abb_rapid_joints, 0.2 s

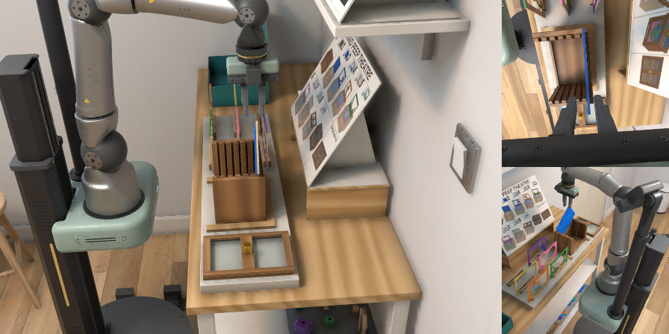R joints 22 0 6 97 -2 83 -106, 422 -118 291, 0 -4 -100, 100 1 0, 24. Torso joints 409. Camera 374 -1285 871, 3 85 -53, 100 -5 -3
MoveAbsJ [21.7,-0.3,5.9,97.2,-2.2,82.6,-106.0], vmax, fine, tool0;
g_MoveTo 23.7;
Set_torso [408.7];

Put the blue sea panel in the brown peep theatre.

MoveAbsJ [19.6,-1.0,8.0,99.2,-8.2,80.7,-100.7], vmax, fine, tool0;
g_MoveTo 32.0;
